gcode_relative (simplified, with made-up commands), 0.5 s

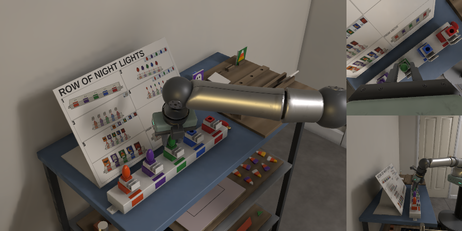R 762 195 960, 17 -29 -94, -85 -52 0, 31. Base. Camera 493 1015 1703, 24 -76 -61, -95 -30 0

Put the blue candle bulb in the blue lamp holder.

G91 G1 X-5.2 Y-1.1 Z47.5 A0.2 B-0.8 C1.8 S31.5
